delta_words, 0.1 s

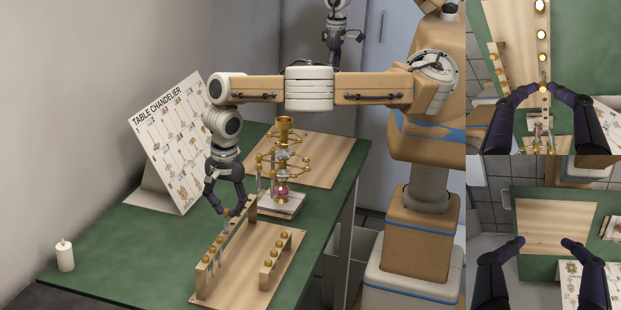R 308 670 1861, 1 100 0, -36 0 -93, 60, tips 0 -39 146, 0 38 147. L -16 785 1258, 2 100 7, -93 0 38, 13, tips 0 14 146, 0 -15 146. Base. Camera 934, 0 45 89, 100 0 0

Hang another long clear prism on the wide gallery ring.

R right 0 open 1t500499500i500500500 L right 1 up 49 away 2 tipaway 0 close 13t500488495i500517492
